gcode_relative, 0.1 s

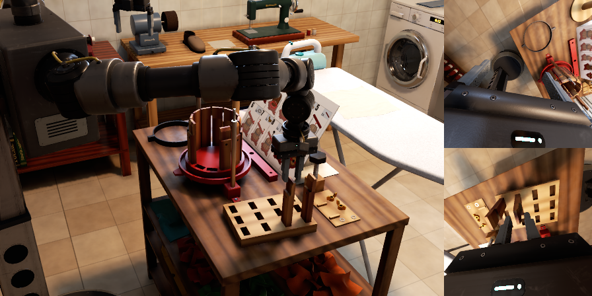R 557 -424 990, 0 0 -100, -96 27 0, 26. L 450 310 1219, 0 0 -100, 65 -76 0, 110. Base. Camera -183 -1204 1681, 48 72 -50, 84 -55 1

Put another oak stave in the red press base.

T1 G91 G1 X-0.1 Y0.0 Z-11.2 A-0.2 B-0.1 C0.0 S26.3
